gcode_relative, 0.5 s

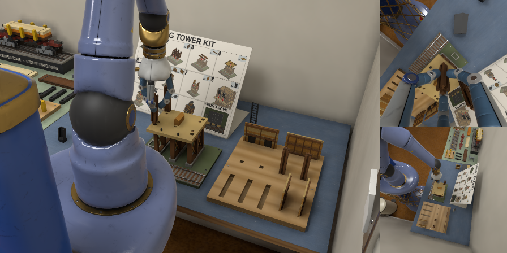R 412 97 171, -2 3 -100, 97 26 -1, 15, tips 0 -16 146, 13 8 145, -14 8 146. Base. Camera -407 -372 733, 76 33 -56, 41 -91 1

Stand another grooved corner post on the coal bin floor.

G91 G1 X-0.2 Y0.0 Z-3.4 A0.0 B0.0 C0.0 S0.5
